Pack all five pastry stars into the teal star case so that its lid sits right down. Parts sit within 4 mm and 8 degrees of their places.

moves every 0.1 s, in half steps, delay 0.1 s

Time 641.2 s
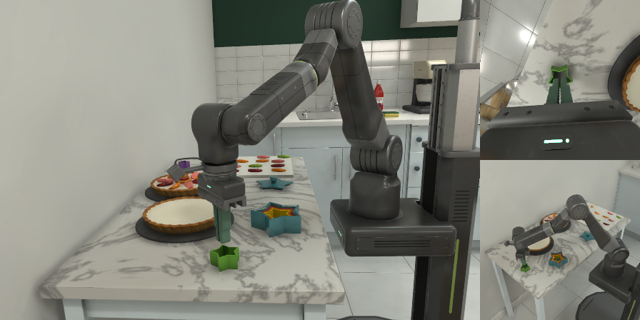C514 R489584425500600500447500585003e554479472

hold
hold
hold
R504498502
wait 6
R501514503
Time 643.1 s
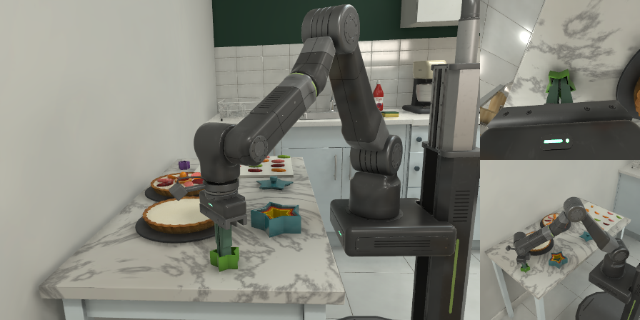C514 R489593425500600500448500585003e552482470

hold
hold
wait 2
R504478502
R505456504
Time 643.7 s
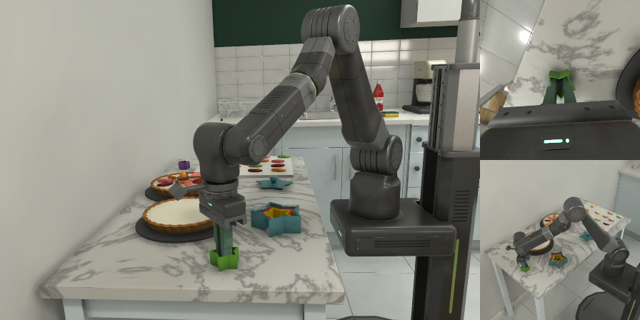C514 R489592425500600500448500585012e552482470

R514434522
R529428543
R547444567
R557470582
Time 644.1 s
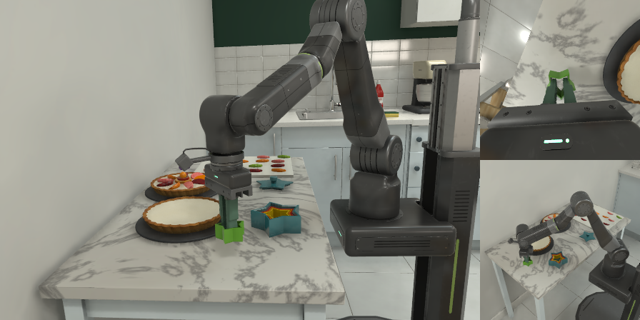C514 R494579432500600500448500585012e557475477

R561488589
R562496591500502500500
R562498591
R562498591
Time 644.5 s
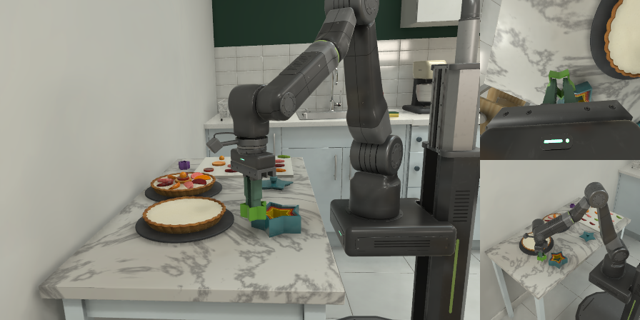C514 R507577451500600500449500586012e569465491

R557502582
R549506572
R535512550
R519514530
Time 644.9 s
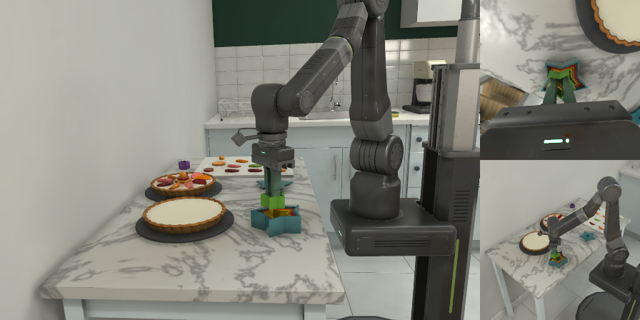C514 R519578468500600500449500586012e579459503

R508510512
hold
hold
hold
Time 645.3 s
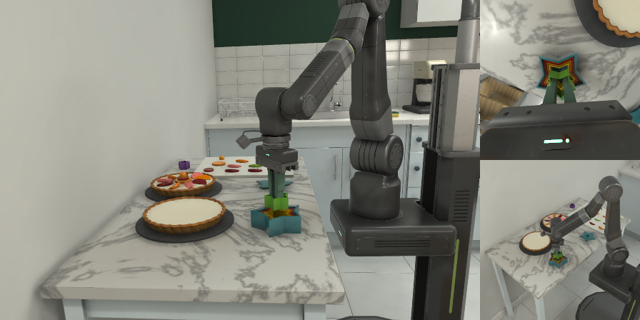C514 R520579470500600500449500586012e580459504

hold
hold
R499500502
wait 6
R502508501
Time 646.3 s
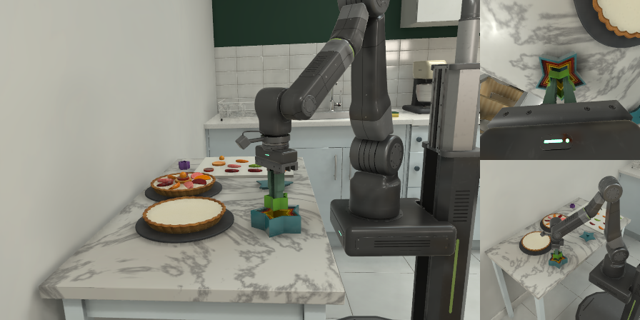C514 R520580470500600500449500586012e580459504

R502514501
R501518503
R501518503
R499520502
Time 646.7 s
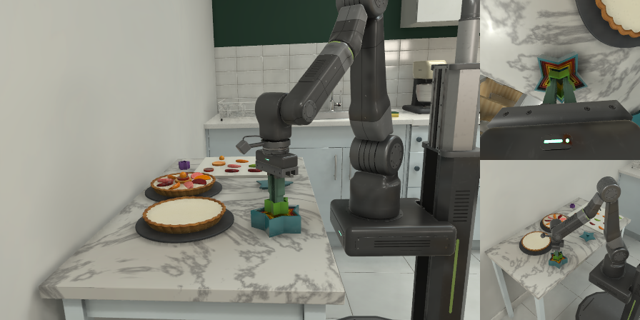C514 R520583470500600500449500586012e578460503

R500524500
R502530501
R502532501
R501524503
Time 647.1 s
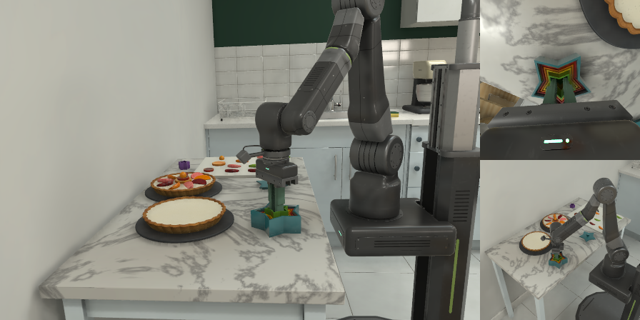C514 R520589470500600500449500586012e575461500

R499512502
hold
R500502500500500500494
R500502500500500500494
R500502500500500500494
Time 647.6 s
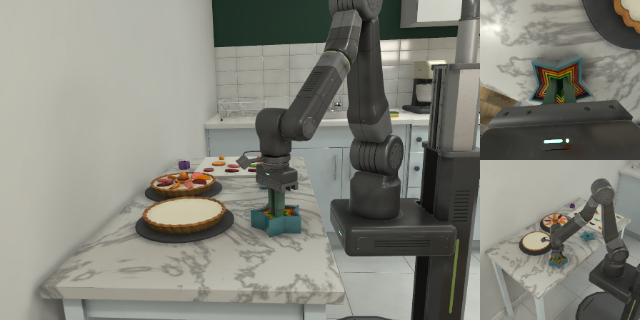C514 R520591470500600500449500586012e573462498

hold
R501500503500500500506
hold
hold
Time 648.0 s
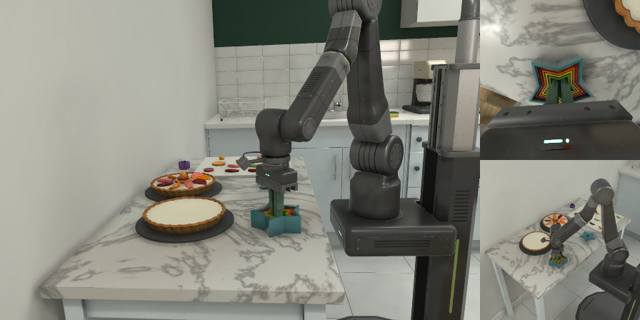C514 R520592470500600500449500586005e573462497

hold
R500478500
R499452502
R499424506
R495412515500500500532
